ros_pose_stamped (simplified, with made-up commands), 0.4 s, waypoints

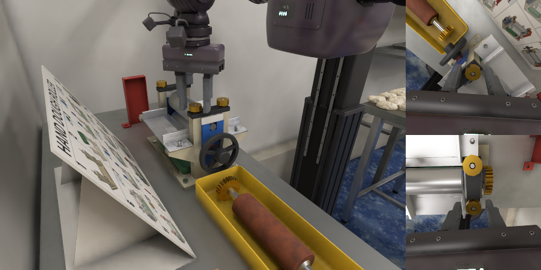R 404 -123 196, 0 0 -100, 7 -100 0, 42. L 472 76 195, 0 1 -100, 67 -75 -1, 42. Base. Camera 696 527 391, -42 -78 -47, -88 48 -1
right_pose: {position: {x: 0.4036, y: -0.1234, z: 0.1957}, orientation: {x: -0.999, y: -0.034, z: -0.001, w: 0.001}}
right_gripper: {position: 0.0425}
left_pose: {position: {x: 0.4720, y: 0.0762, z: 0.1950}, orientation: {x: -0.934, y: -0.357, z: -0.001, w: 0.003}}
left_gripper: {position: 0.0418}
base: {forward: 0.0000, left: 0.0000, turn_left: 0.000}

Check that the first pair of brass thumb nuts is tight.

right_pose: {position: {x: 0.4095, y: -0.1240, z: 0.2301}, orientation: {x: -0.999, y: -0.044, z: -0.001, w: 0.002}}
left_pose: {position: {x: 0.4648, y: 0.0754, z: 0.2312}, orientation: {x: -0.924, y: -0.383, z: -0.001, w: 0.003}}
base: {forward: 0.0000, left: -0.0001, turn_left: 0.000}
